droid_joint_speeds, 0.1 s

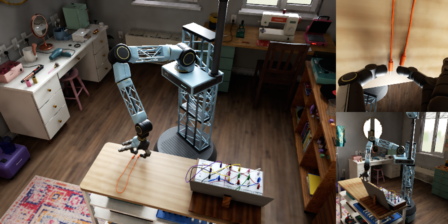R joints 8 71 42 110 87 -49 -29, 617 211 22, 12 -17 -98, 58 -79 21, 20, tips 0 -23 158, 30 125 157, 0 21 160, -30 125 157. Torso joints 618. Base. Camera 1189 1318 1410, -46 -62 -63, -80 60 0

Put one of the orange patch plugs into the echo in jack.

[-0.02, 0.05, -0.03, -0.03, -0.04, 0.02, 0.03, 0.87, 0.000, 0.000, 0.000, 0.000, 0.000, 0.000, 0.000, 0.000, 0.000, 0.000, 0.000, 0.000, 0.000, 0.000, 0.000, 0.00]
